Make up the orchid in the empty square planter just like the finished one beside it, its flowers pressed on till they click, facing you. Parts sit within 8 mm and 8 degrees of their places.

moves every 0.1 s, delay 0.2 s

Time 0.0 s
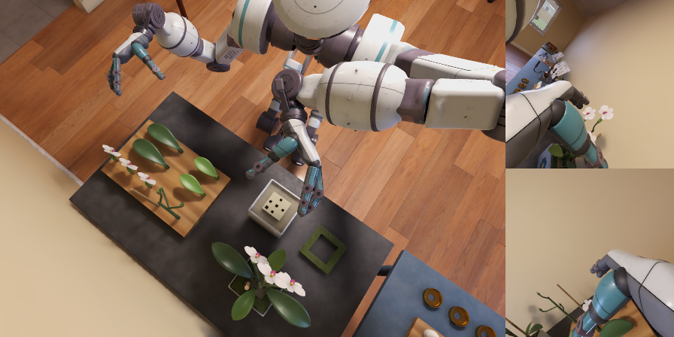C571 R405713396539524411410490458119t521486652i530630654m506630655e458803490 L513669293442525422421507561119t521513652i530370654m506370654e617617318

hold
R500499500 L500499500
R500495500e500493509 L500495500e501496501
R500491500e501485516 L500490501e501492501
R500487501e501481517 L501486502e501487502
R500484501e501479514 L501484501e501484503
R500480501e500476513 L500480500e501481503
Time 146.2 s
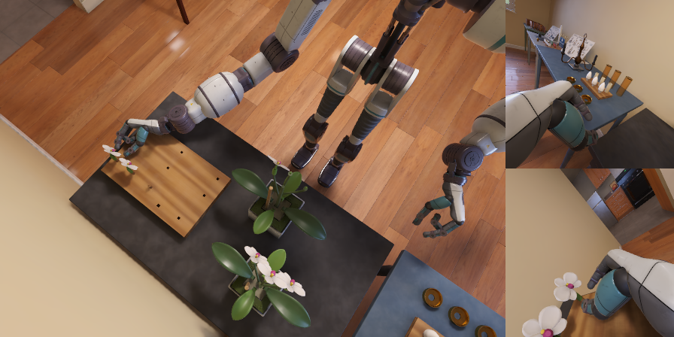C571 R375770361441528424421501562013t521535653i523581655m508554593e524736444 L639754284435562456445500583012t521465653i523419655m509446593e745688398

R496500495500500499500
R491500489
R489499486
R490500487
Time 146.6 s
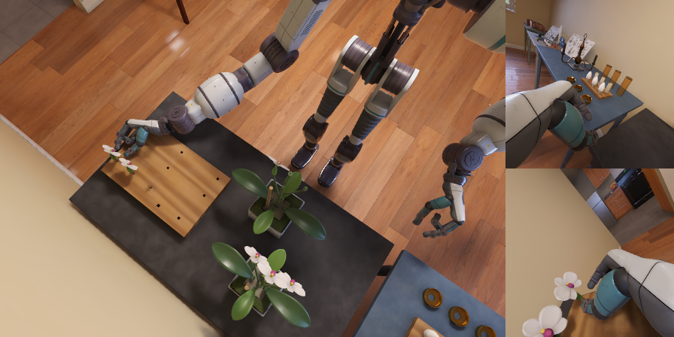C571 R374770360441528424421502562013t521535653i523581655m508554593e522736441 L639754285434562456445500583012t521465653i523419655m509446593e745688398

R491500490
R493500492
Re494498498
R499500499
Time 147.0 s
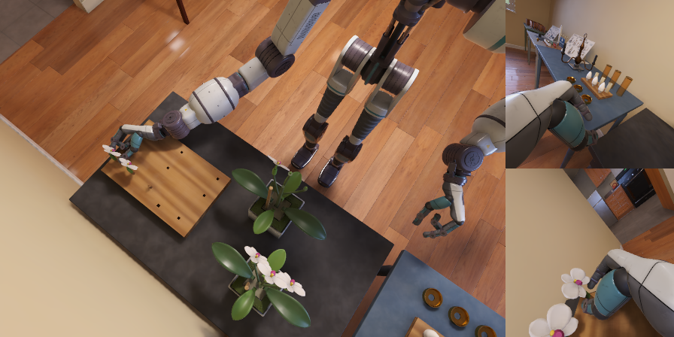C571 R370770355441528424421502562013t521535653i523581655m508554593e518734435 L639754284435562456445500583012t521465653i523419655m509446593e745688398

hold
hold
Rt500501500i500499500
Rt500504500i500496500
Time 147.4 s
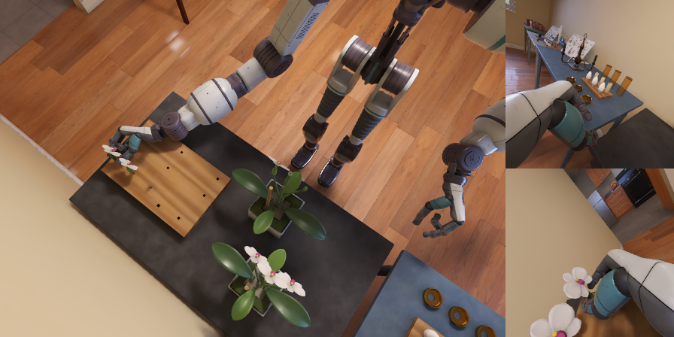C571 R369770354441528424421502562012t521535653i523581655m508554593e517734436 L639754284434562456445500583012t521465653i523419655m509446593e745688398

Rt500504500
Rt500504500i500496500
Rt500504500i500496500
Rt500504500i500496500
Rt500504500i501496500
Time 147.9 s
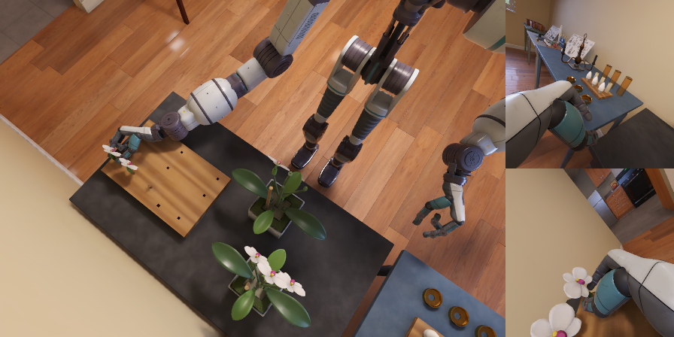C571 R369770354441528424421502562006t521539653i523577655m508554593e517734436 L639754284434562456445500583012t521465653i523419655m509446593e745688398

Rt500504500i501496500
Rt500499500i501496500
Rt500503499i500497499
Rt501510497i501492497m501500497
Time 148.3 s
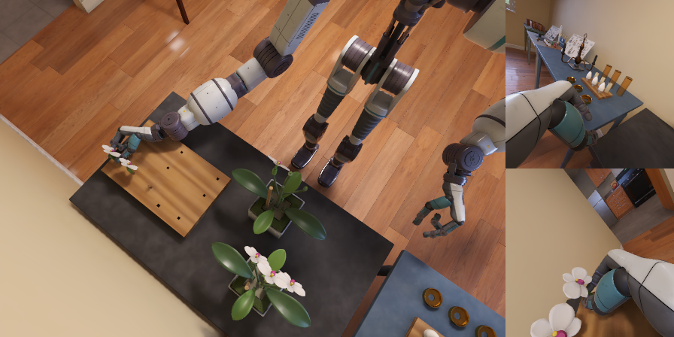C571 R369770354441528424421502562001t521542653i524573655m508554593e517734436 L639754284434562456445500583012t521465653i523419655m509446593e745688398

Rt502516495i502487495m501499496
Rt502516495i502486495m500500496
Rt502516495i502486495m500500496
Rm500500496
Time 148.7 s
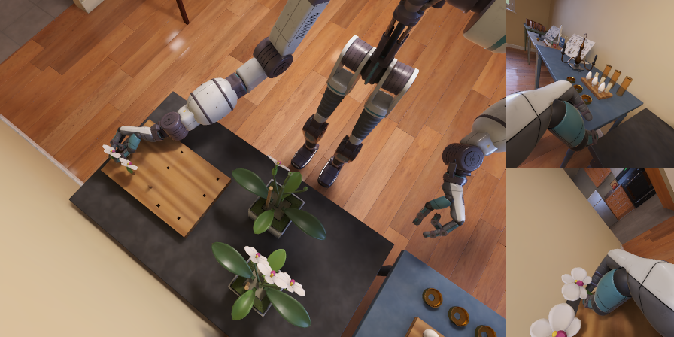C571 R369770354441528424421502562000t521544653i524571654m509554589e517734436 L639754284434562456445500583012t521465653i523419655m509446593e745688398

Rm500500496
Rm500500496
hold
R500496500m500500496
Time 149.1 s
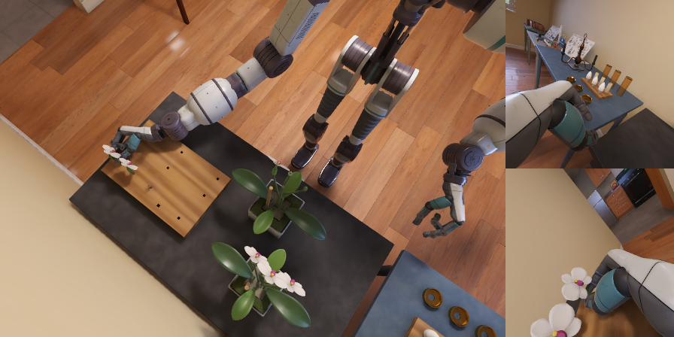C571 R369770354441528424421502562000t521544653i524571654m509554584e517734436 L639754284434562456445500583012t521465653i523419655m509446593e745688398

R500492500
R500490500
R500491500m500502498
hold
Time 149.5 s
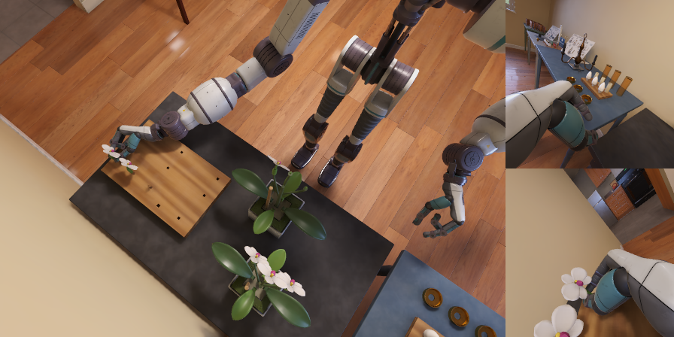C571 R369768354441528424421502562000t521544653i524571654m509554580e517734437 L639754284434562456445500583012t521465653i523419655m509446593e745688398

R499498500
hold
hold
R500491500
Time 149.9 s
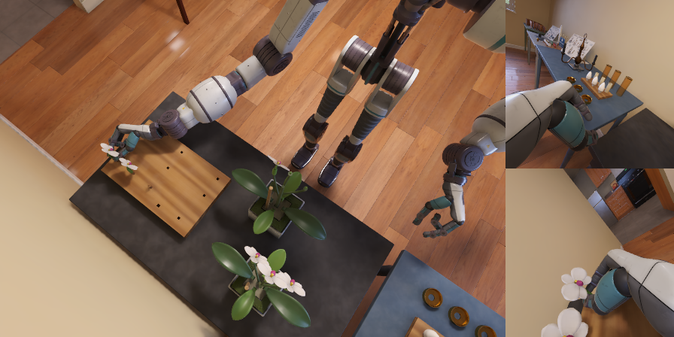C571 R369766354441529424421502562000t521544653i524571654m509556579e517734438 L639754284434562456445500583012t521465653i523419655m509446593e745688398

R501480501
R501469502
R503464504e491497526
R504456505
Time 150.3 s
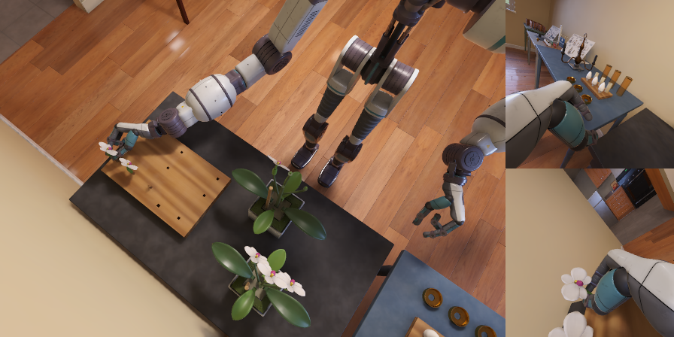C571 R369760354441528424422502562000t521544653i524571654m509556578e516734442 L639754284434562456445500583012t521465653i523419655m509446593e745688398

R504451506500499499500
R505448507e486493529
R505447507e485491528
R505448507500498500500e485490525
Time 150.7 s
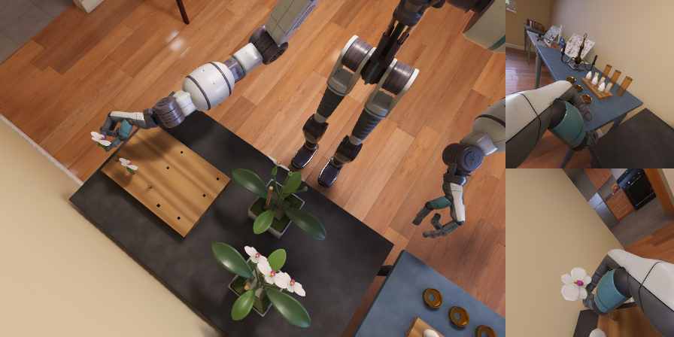C571 R371740357441529424421503562000t521544653i524571654m509556578e511731454 L639754284434562456445500583012t521465653i523419655m509446593e745688398

R504446507e484489521
R504448507499499500500e483489519
R505448507e483488517
R505447507e482487514
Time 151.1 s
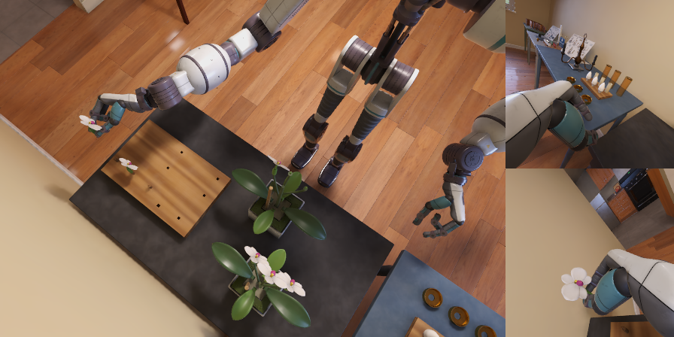C571 R373717360442529423421503561000t521544653i524571654m509556578e504727464 L639754284434562456445500583012t521465653i523419655m509446593e745688398

R505446507500499501500e482487512
R509449506e483488510
R514449504500499500500e485489508
R522452500499499500500e489492504
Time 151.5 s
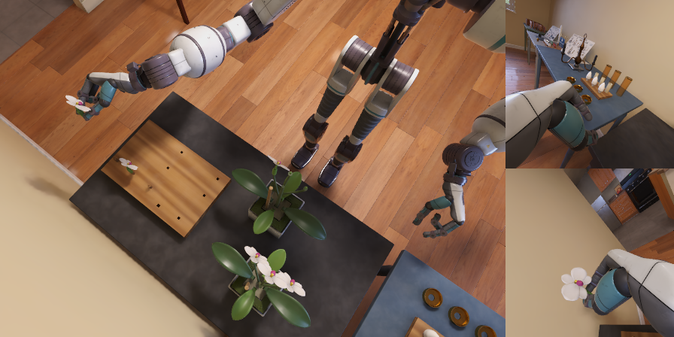C571 R376695362443528423420503560000t521544653i524571654m509556578e497722469 L639754284435562456445500583012t521465653i523419655m509446593e745688398

R530459497e495496500
R539469493500499500500e502502497
R546476490e507506494
R549488487500499500500e513510493
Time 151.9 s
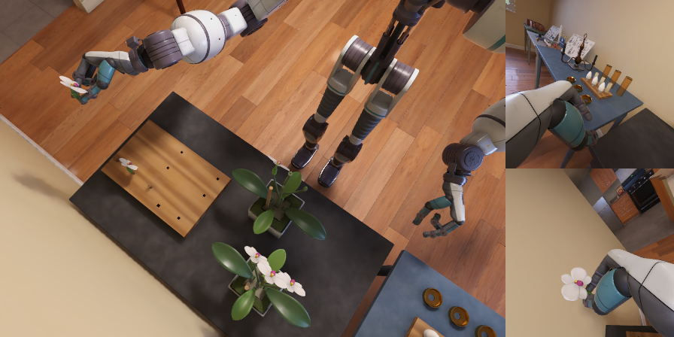C571 R387675362443528422420503560000t521544653i524571654m509556578e495720469 L639754284434562456445500583012t521465653i523419655m509446593e745688398

R550494486499499500500e516512491
R551498485e519513489
R552501484e520514488
R551499484500499500500e520513486
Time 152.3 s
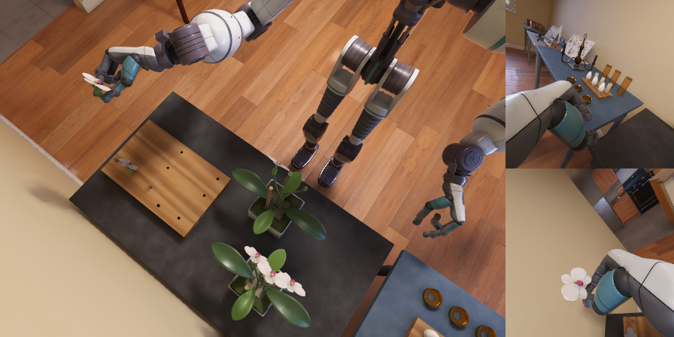C571 R408670357444527422419504559000t521544653i524571654m509556578e501725466 L639754284435562456445500583012t521465653i523419655m509446593e745688398

R551502484e521513486
R551501484499499500500e522513485
R552501484499499500500e522513483
R552501484e523512482
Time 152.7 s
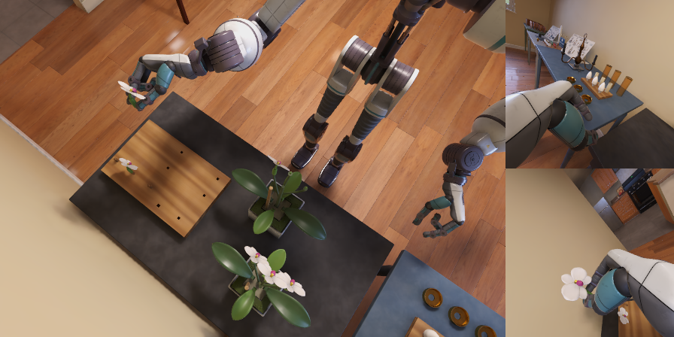C571 R431670351445527421419504558000t521544653i524571654m509556578e510730459 L639754284435562456445500583012t521465653i523419655m509446593e745688398

R551500483500499500500e524511481
R551500483e525510480
R551502483500498499500e525510480
R552501482e526509478
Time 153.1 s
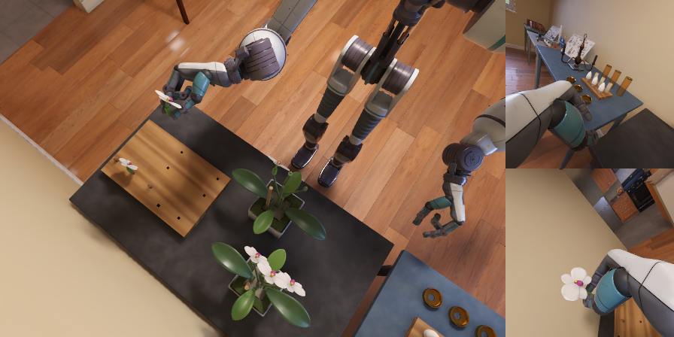C571 R456670343446527421418504557000t521544653i524571654m509556578e520735451 L639754284435562456445500583012t521465653i523419655m509446593e745688398

R551501481e527508476
R550499479499499500500e513503477
R550500477e502500478
R549501475e510501473
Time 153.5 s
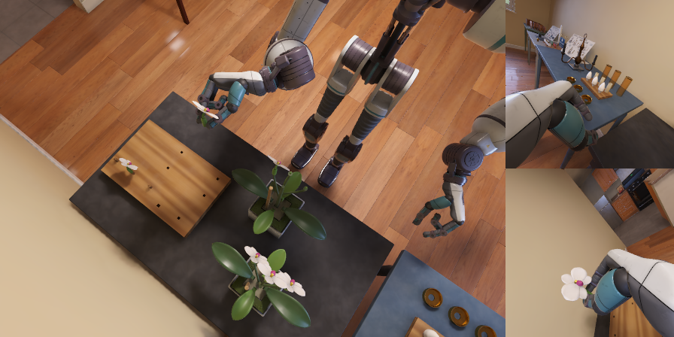C571 R476670337447527420417505556000t521544653i524571654m509556578e529738442 L639754284435562456445500583012t521465653i523419655m509446593e745688398

R548501474e522502469
R547500471500499500500e527502468
R547500469e527501468
R545500469e527499468
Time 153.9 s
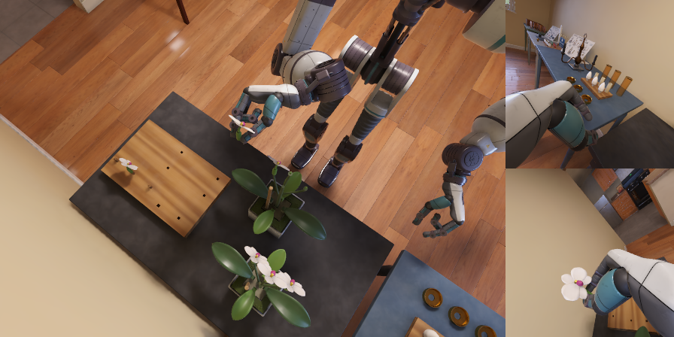C571 R496670327447526419417505556000t521544653i524571654m509556578e537738429 L639754284435562456445500583012t521465653i523419655m509446593e745688398

R542500471499498499500e526498471
R537501474e523497476
R531504478500499500500e509496481
R520509486e498498493
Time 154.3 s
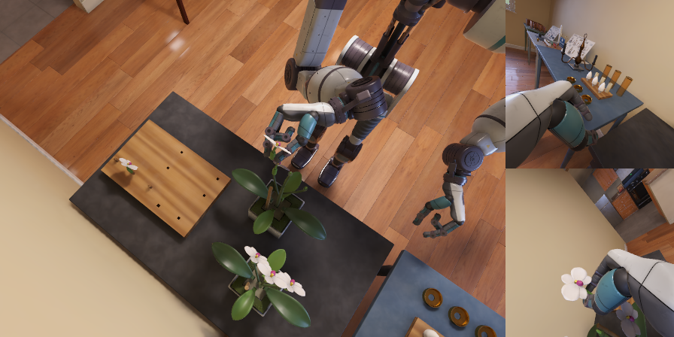C571 R516671314448526419417506555000t521544653i524571654m509556578e548738417 L639754284435562456445500583012t521465653i523419655m509446593e745688398

R508516494e497501506
R501512499t503515495
hold
hold
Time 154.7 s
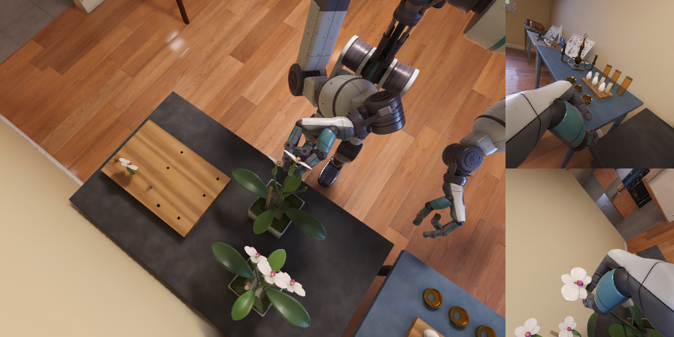C571 R523675309448526419417505555000t521544653i524571654m509556578e548737416 L639754284435562456445500583012t521465653i523419655m509446593e745688398

hold
R500501500
R500502501
R500503503
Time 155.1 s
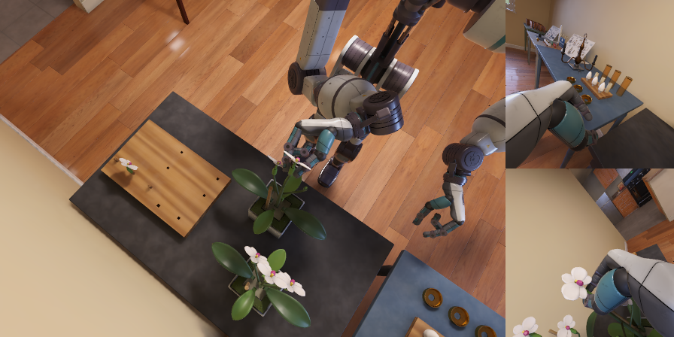C571 R523675309448526418416505554000t522544653i524571654m509556578e548738416 L639754284434562456445500583012t521465653i523419655m509446593e745688398

R500504503
R501505502
R501505500
R500505500
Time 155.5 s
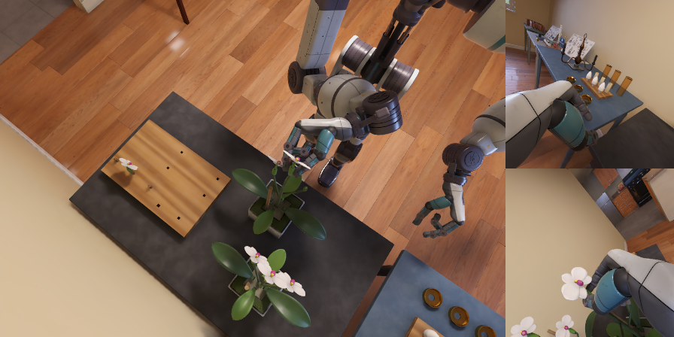C571 R523677310449526418416505554000t522544653i524571654m509556578e548738419 L639754284434562456445500583012t521465653i523419655m509446593e745688398

R499505500
R500505500
R501505499
R501505499
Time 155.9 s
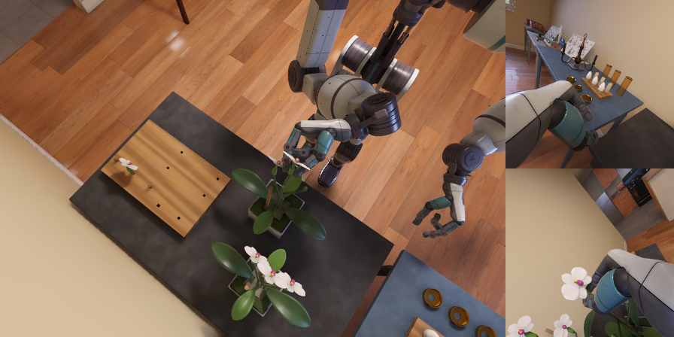C571 R523679310449526418416505554000t522544653i524571654m509556578e548738420 L639754284434562456445500583012t521465653i523419655m509446593e745688398

R501504499
R501504499
hold
R499500500
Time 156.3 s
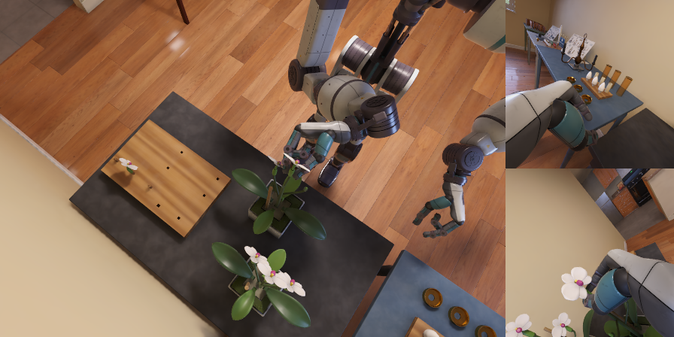C571 R523681309449526418416505554000t522544653i524571654m509556578e548739421 L639754284434562456445500583012t521465653i523419655m509446593e745688398

R499499500
hold
hold
hold
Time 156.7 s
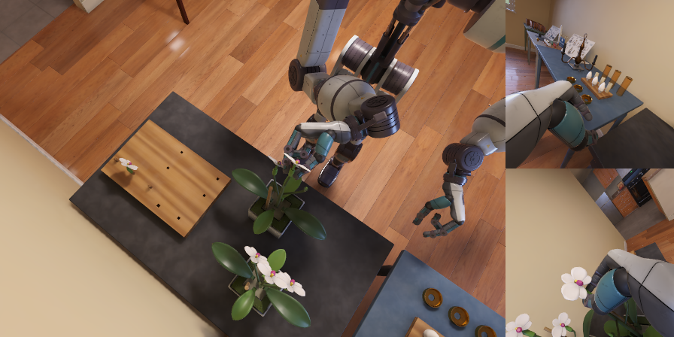C571 R523681309449526418416505554000t522544653i524571654m509556578e549739421 L639754284435562456445500583012t521465653i523419655m509446593e745688398

hold
Rt501510497i501491497
Rt500502499i500498499
Rt500499500i500501500
hold
Rt501500500i500501500
Rt500499500
Rt500496500i499503500
Rt500493500i499508500m500499505
Rt500494500i499507500
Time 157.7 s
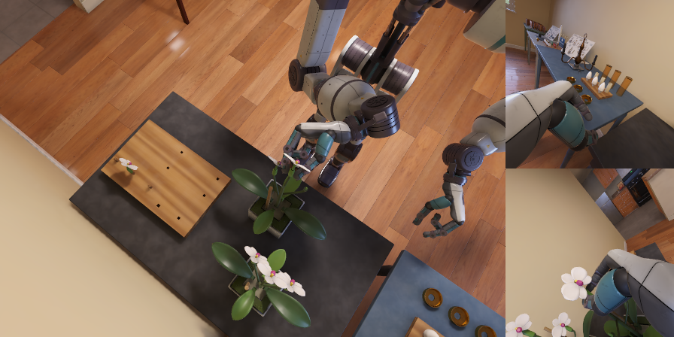C571 R523681309449526418416505554003t522542653i524574655m509556578e549739421 L639754284434562456445500583012t521465653i523419655m509446593e745688398

Rm500499509
Rm500501506
Rm500502505
Rm500500503
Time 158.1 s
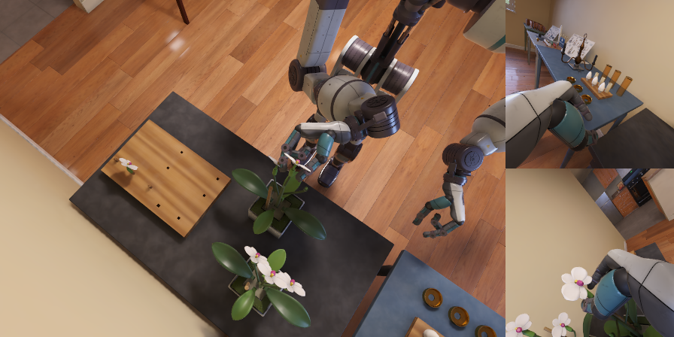C571 R523681309449526418416505554012t522535653i523581655m509555586e549739421 L639754284434562456445500583012t521465653i523419655m509446593e745688398

Rm500500502
Rm500500502
Rm500500502
R502500503
R508500511m500499501
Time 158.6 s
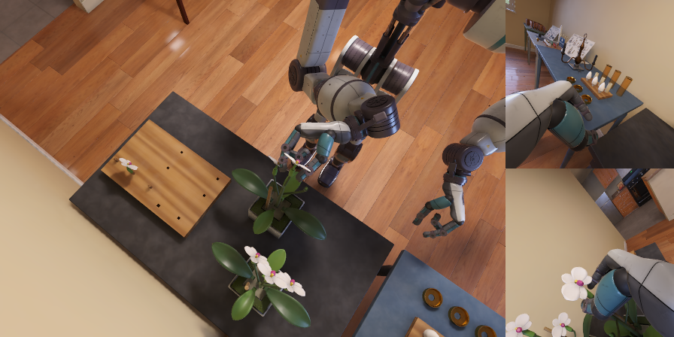C571 R523681309449526418416505554013t522535653i523581655m509556591e549739421 L639754284434562456445500583012t521465653i523419655m509446593e745688398

R514499519m500499501
R519494525498499501500e504504517
R519486524497497503500
R510470511495495505500
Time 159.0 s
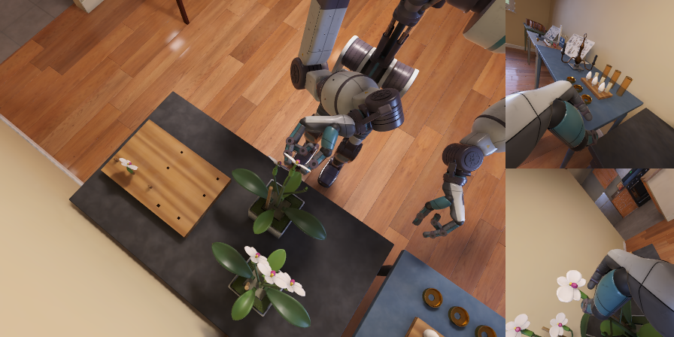C571 R529679317449525418416506554012t522535653i523581655m509555593e551740426 L639754284434562456445500583012t521465653i523419655m509446593e745688398

R501458497494493507500e483495485
R497454487493492507500e477492477
R496462481493492507500e478492478
R496480473494493506500e480494484
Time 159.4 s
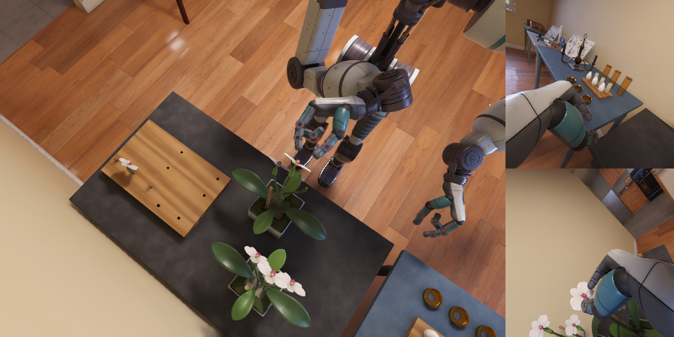C571 R531663317456514411411502545012t522535653i523581655m509554593e545738422 L639754284434561456445500583012t521465653i523419655m509446593e745688398

R495496469495495505500e482495491
R493502473496497503500e486495493
R493505481e491497496
R496507490
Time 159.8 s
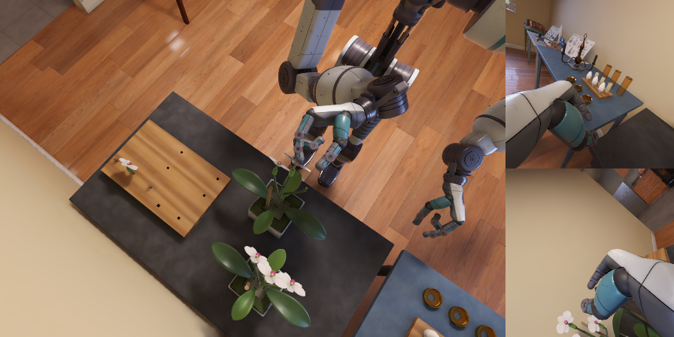C571 R529658305462504408408499538012t522535653i523581655m509554593e538736416 L639754284434561456445500583012t521465653i523419655m509446593e745688398

R499506497
R500507501
R500507501
R500507500
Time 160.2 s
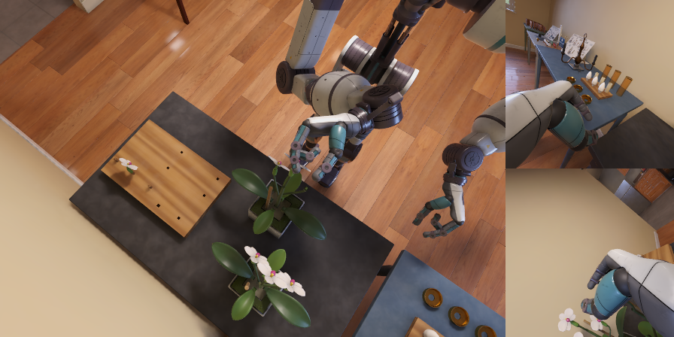C571 R528660303462504407407499538012t522535653i523581655m509554593e537736417 L639754284434562456445500583012t521465653i523419655m509446593e745688398

R500508499
R500509499
R499509499
R499508498
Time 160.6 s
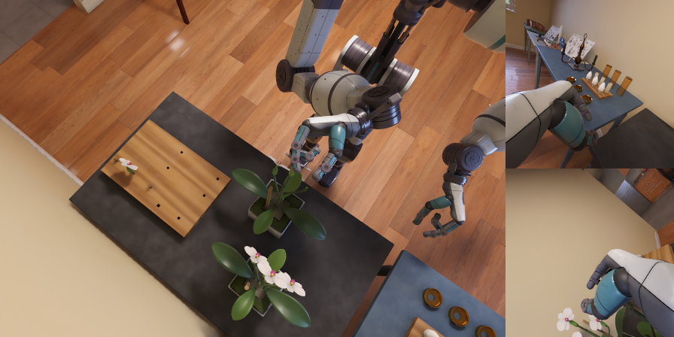C571 R528662303462504407407498538012t522535653i525580655m509554593e537736418 L639754285434562456445500583012t521465653i523419655m509446593e745688398

R499506498i497502500
R500500498i497502501m499500500
R500495498i496502501e501499494
R499492498i496501500
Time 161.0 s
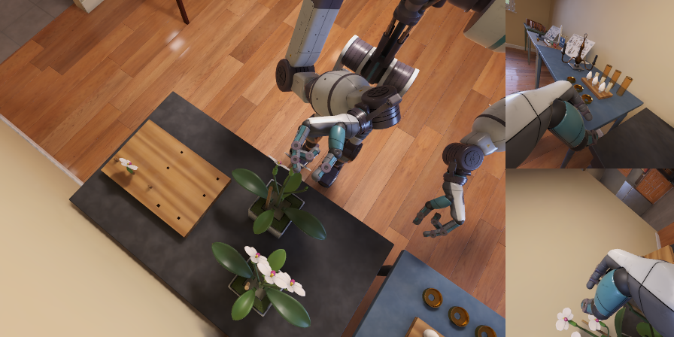C571 R528661303462505408407497538012t522535653i525581655m509554593e537736418 L640754285435562456445500583012t521465653i523419655m509446593e745688398

R500492499
R500495501i499499499
Ri500499499
hold
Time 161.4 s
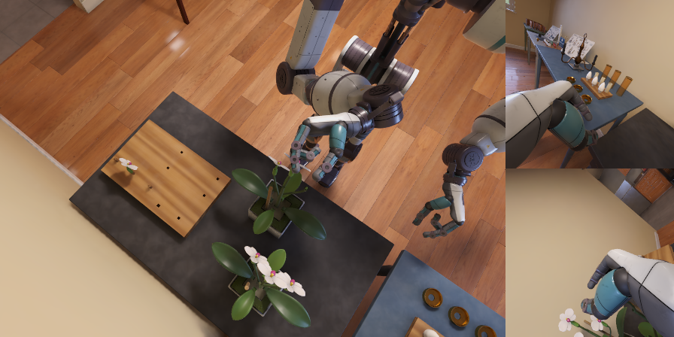C571 R528659303462504407407499538013t522535653i523582655m508554593e537736415 L639754284434562456445500583012t521465653i523419655m509446593e745688398

hold
R504499511
R508498523e502504514
R502498532e497504520
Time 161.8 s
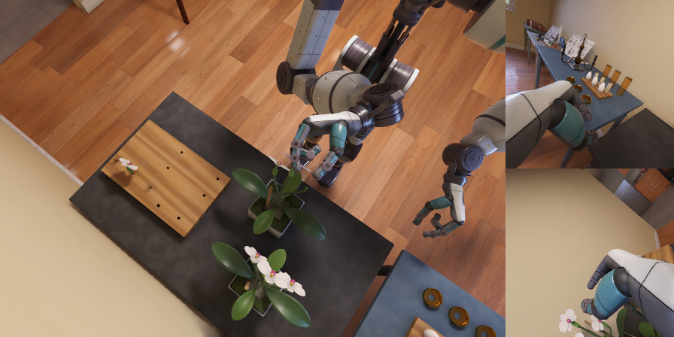C571 R529658304462504408407499538012t522535653i523581654m508554593e538736416 L639754284434562456445500583012t521465653i523419655m509446593e745688398

R489497533500501500500e490504524
R469499527501502499500e481501525
R454499518501502499500e472497523
R448501514501502499500e468495524
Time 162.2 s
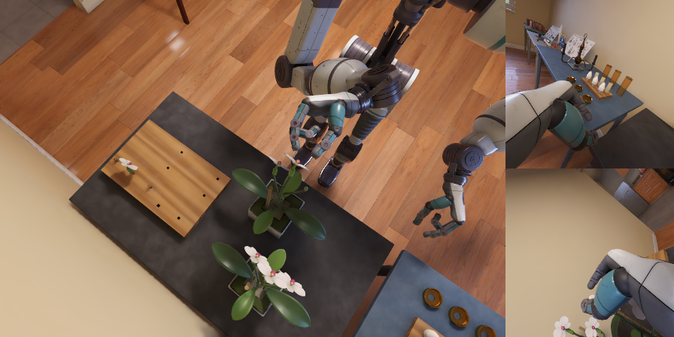C571 R524657318461505408408499539012t522535653i523581654m508554593e534737426 L639753285434561456445500583012t521465653i523419655m509446593e745688398

R448502514502502499500e468494525
R449500515502502499500e469493525
R448500516e470491525
R448500515501503499500e471490526
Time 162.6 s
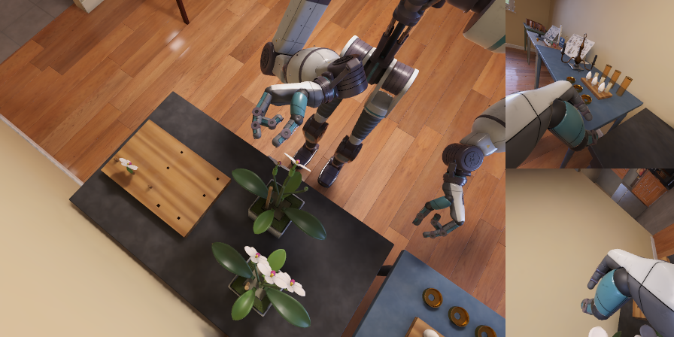C571 R501657324460507409409500541012t522535653i523581654m508554593e519734437 L639754284434561456445500583012t521465653i523419655m509446593e745688398

R448500515502503499500e472489525
R448499515502503499500e473487525
R448502514502503499500e475488526
R448500515501503499500e476486525
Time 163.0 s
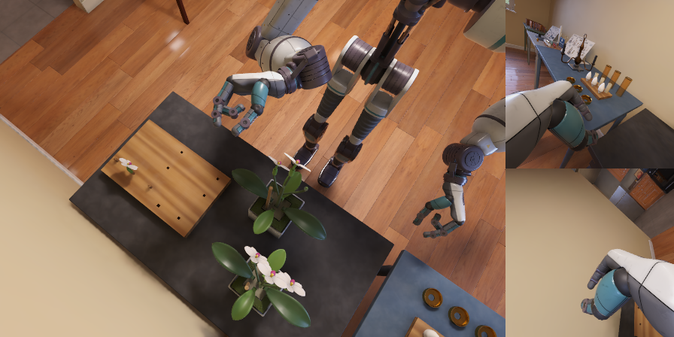C571 R479657330457510410410500543012t522535653i523581654m508554593e507729448 L639754284434562456445500583012t521465653i523419655m509446593e745688398

R448503515502503499500e478486525
R448506514502503499500e482487526
R449511514502503499500e486487528
R451519513502503499500e491489529
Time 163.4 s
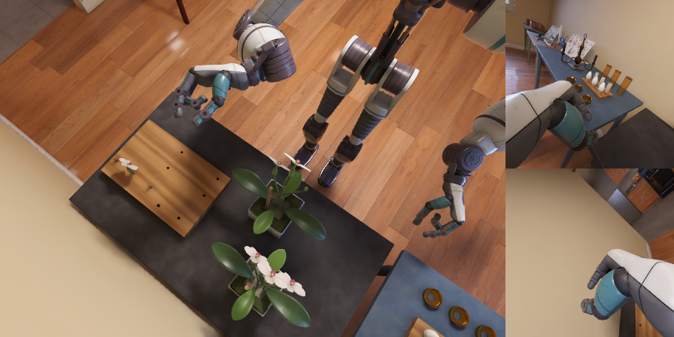C571 R456658336454512412411500546012t522535653i523581654m508554593e497723460 L639754284434562456445500583012t521465653i523419655m509446593e745688398

R455527512502503499500e496492529
R460535511502503498500e502496527
R466541510502503498500e507499523
R472547508502503499500e511502519
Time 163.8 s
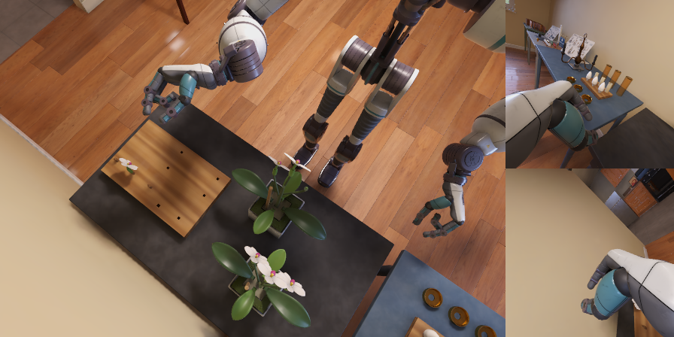C571 R436669342451516414413500549012t522535653i523581654m508554593e495719472 L639754284434562456445500583012t521465653i523419655m509446593e745688398

R477550506501503499500e513504515
R481551505501503499500e514506511
R482551504502503498500e514506508
R482552504502503498500e514507505
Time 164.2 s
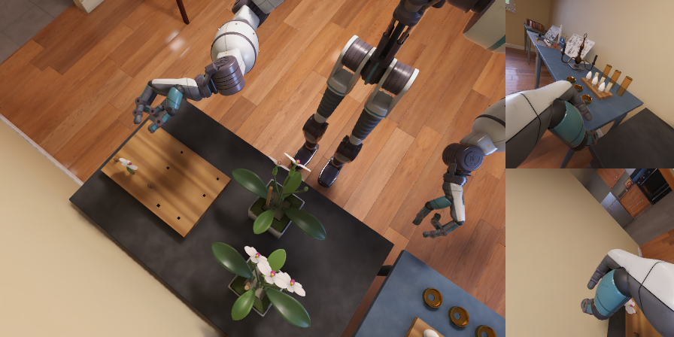C571 R425689345448518416415501553012t522535653i523581654m508554593e500720479 L639754284434562456445500583012t521465653i523419655m509446593e745688398

R482550505e512506503
R483553505502502499500e515508501
R483550505502503498500e526516491
R482549504e529519486
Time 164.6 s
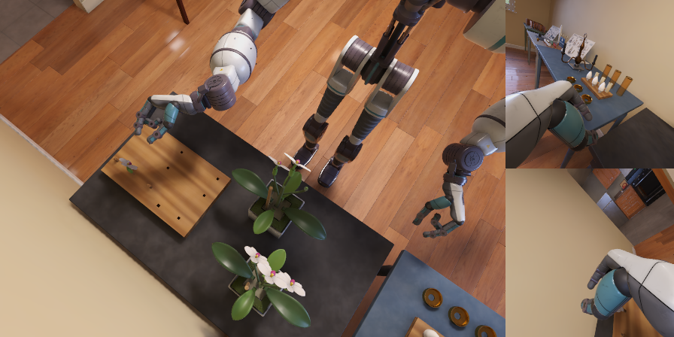C571 R417712347446521418417501555012t522535653i523581654m508554593e506723481 L639754284435562456445500583012t521465653i523419655m509446593e745688398

R483553505502502498500e533521482
R483551505502503499500e529518481
R482549505501503499500e530517475
R481551505501503499500e532517470
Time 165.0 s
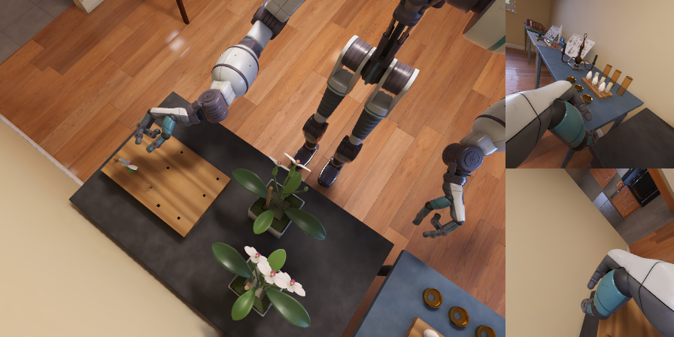C571 R410734349444524420418502558012t522535653i523581654m508554593e518731474 L639754284434562456445500583012t521465653i523419655m509446593e745688398

R482551505501502499500e531515467
R483550505501502499500e529513463
R483548504501503499500e518509466
R484543501502503499500
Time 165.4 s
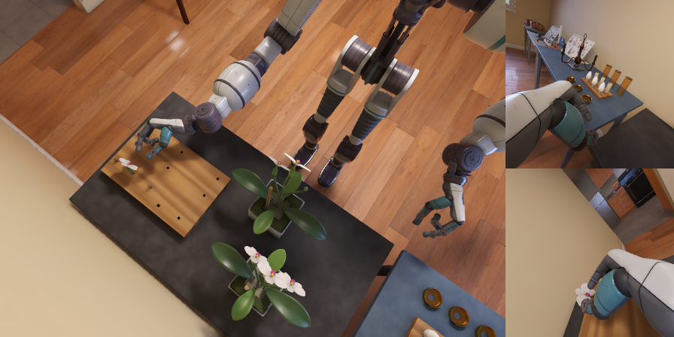C571 R401755351443526422420502559012t522535653i523581654m508554593e531737461 L639754284434562456445500583012t521465653i523419655m509446593e745688398

R483533498
R484519493
R487508488500501499500
R493501491
